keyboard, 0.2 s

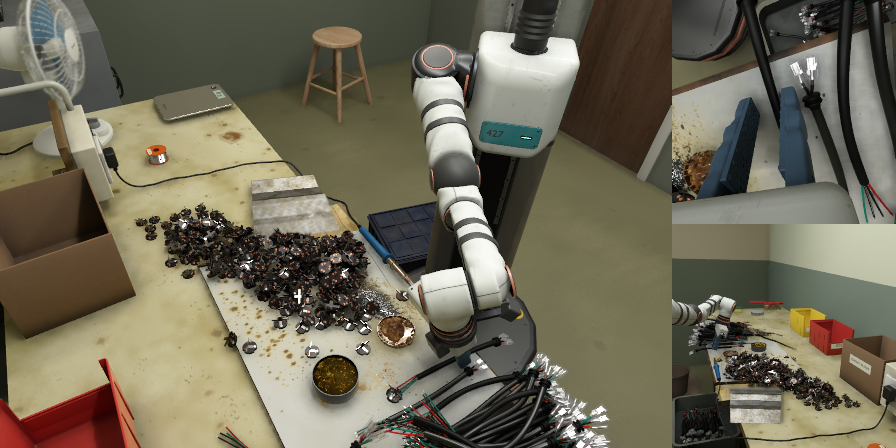R 213 710 478, 30 94 15, 45 0 -89, 26. Camera 725, 0 65 76, 100 0 0

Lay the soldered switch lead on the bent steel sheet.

> x26
